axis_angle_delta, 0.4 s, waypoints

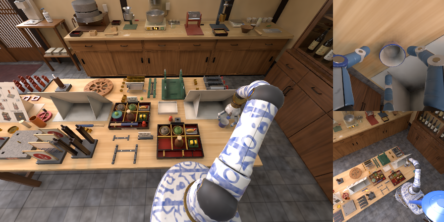R 537 -290 82, -2 0 -100, 93 37 -2, 84, tips 0 -50 147, 43 25 147, -43 25 147. Base. Camera 17 148 825, 63 -2 -77, -3 -100 0

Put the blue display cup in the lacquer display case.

position: 1.0 0.4 -3.6; rotation: -0.65 -0.74 0.15 0.8; gripper: 8.4; thumb: 0.0 -0.1 0.0; index: 0.0 0.0 0.0; middle: -0.1 0.0 0.0
